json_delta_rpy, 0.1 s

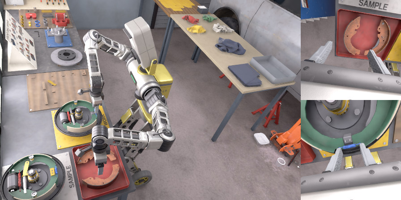R 345 38 116, 0 0 -100, 3 -100 0, 45. L 421 454 206, 0 0 -100, -7 -100 0, 90. Base. Camera 572 998 1165, -38 -62 -68, -91 36 18

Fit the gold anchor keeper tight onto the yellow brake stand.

{"right": {"position": {"x": -2.2, "y": -20.1, "z": 3.2}, "grip": 0.44}}
